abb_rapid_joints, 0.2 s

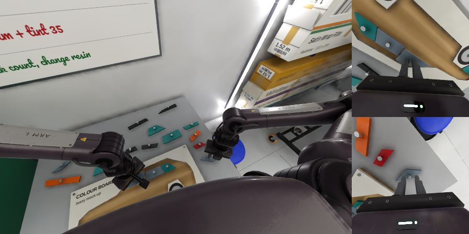R joints 91 73 -123 134 -66 -21 0, 276 -264 38, 0 0 -100, -55 -83 0, 24. L joints 100 30 -126 133 -61 -13 -136, 279 118 58, -1 0 -100, -61 79 0, 11. Torso joints 804. Base. Camera 126 -22 646, 58 -17 -79, -28 -96 0
T_ROB_R: MoveAbsJ [91.4,73.4,-123.3,134.5,-65.8,-21.4,-0.3], vmax, fine, tool0;
T_ROB_R: g_MoveTo 23.5;
T_ROB_L: MoveAbsJ [100.3,30.4,-125.7,133.3,-61.1,-13.1,-135.6], vmax, fine, tool0;
T_ROB_L: g_MoveTo 10.7;
Set_torso [804.0];
Set_base [0.0,0.0,0.0];

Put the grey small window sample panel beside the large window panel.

T_ROB_R: MoveAbsJ [91.5,73.4,-123.3,134.5,-65.8,-21.4,-0.2], vmax, fine, tool0;
T_ROB_L: MoveAbsJ [100.3,30.4,-125.7,133.1,-61.1,-13.0,-135.6], vmax, fine, tool0;
T_ROB_L: g_MoveTo 0.0;
Set_base [-0.1,0.1,0.0];
